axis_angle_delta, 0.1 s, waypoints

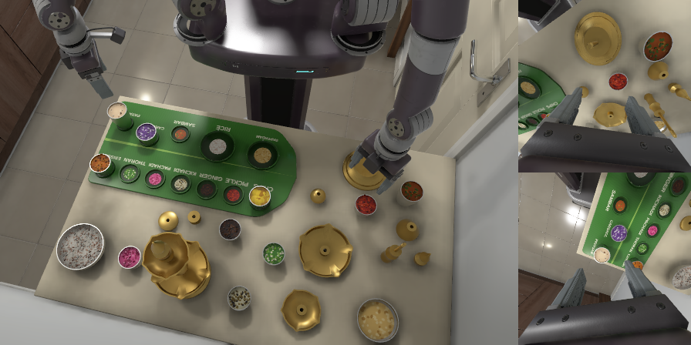R 206 -413 226, -1 3 -100, 90 43 1, 70. L 369 237 148, 8 -10 -99, 69 72 -1, 78. Base. Camera 754 23 1007, -40 -5 -92, -9 100 -1

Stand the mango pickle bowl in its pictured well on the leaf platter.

right position: -0.9 -1.3 2.2; rotation: -0.42 -0.06 0.91 5.3
left position: 3.3 1.7 -7.4; rotation: -0.15 -0.12 -0.98 22.0
base: 0.0 0.0 0.0
